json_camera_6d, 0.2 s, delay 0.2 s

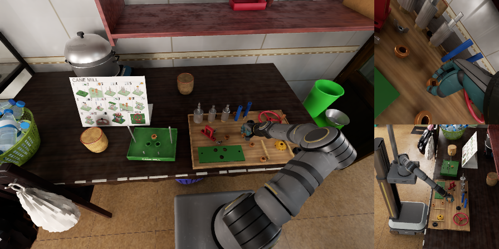R 326 58 930, 0 61 79, -19 -78 60, 20, tips 13 23 104, 17 55 105, 3 56 105. Base. Camera 1542, 0 -61 -79
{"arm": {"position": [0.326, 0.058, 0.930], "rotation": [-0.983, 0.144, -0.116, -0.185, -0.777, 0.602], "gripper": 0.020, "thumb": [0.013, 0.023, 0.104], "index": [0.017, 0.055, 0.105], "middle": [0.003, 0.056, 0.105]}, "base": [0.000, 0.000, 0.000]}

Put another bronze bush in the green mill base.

{"arm": {"position": [0.304, 0.037, 0.909], "rotation": [-0.983, 0.145, -0.116, -0.186, -0.777, 0.602], "gripper": 0.005, "thumb": [0.014, 0.037, 0.100], "index": [0.017, 0.046, 0.102], "middle": [0.003, 0.050, 0.103]}, "base": [0.000, 0.000, 0.000]}
